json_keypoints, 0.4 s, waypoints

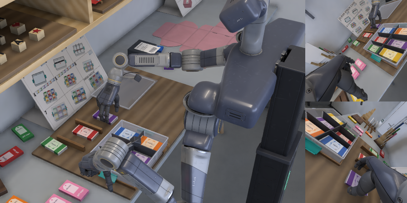R 578 5 48, 0 0 -100, 1 100 0, 64, tips 15 7 125, 23 86 126, 6 86 125, -10 40 66, -21 39 60. L 341 405 175, 0 0 -100, -94 34 0, 71, tips 15 12 123, 15 -106 124, 6 -44 74, -10 -41 66, -21 -39 59. Base. Camera -250 1098 1188, 39 -68 -62, -87 -50 0
{"right": {"points": [577.9, 5.5, 168.1, 577.4, -36.8, 48.1, 578.1, 47.3, 48.0], "thumb": [15.2, 7.1, 124.8], "index": [23.5, 86.4, 125.7], "middle": [6.1, 86.2, 125.0], "ring": [-9.7, 40.3, 66.1], "little": [-20.9, 39.4, 59.8]}, "left": {"points": [341.3, 404.7, 295.1, 298.4, 420.1, 175.0, 384.5, 389.2, 175.1], "thumb": [15.0, 11.7, 123.1], "index": [15.4, -105.9, 123.6], "middle": [6.3, -43.5, 74.1], "ring": [-10.1, -40.5, 66.2], "little": [-21.4, -38.7, 59.4]}, "base": [0.0, 0.0, 0.000]}

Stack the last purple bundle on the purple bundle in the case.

{"right": {"points": [577.6, 5.7, 152.4, 577.2, -33.0, 32.5, 577.8, 43.9, 32.4], "thumb": [15.2, 10.1, 124.8], "index": [23.5, 82.4, 125.7], "middle": [6.1, 81.2, 126.0], "ring": [-9.8, 40.3, 65.7], "little": [-20.7, 39.4, 60.0]}, "left": {"points": [342.0, 404.3, 295.3, 299.2, 419.6, 175.2, 385.0, 388.8, 175.3], "thumb": [14.9, 11.9, 123.4], "index": [15.7, -105.4, 123.6], "middle": [6.3, -43.8, 73.6], "ring": [-10.1, -40.6, 66.1], "little": [-21.1, -38.7, 59.5]}, "base": [-0.1, -0.2, 0.000]}
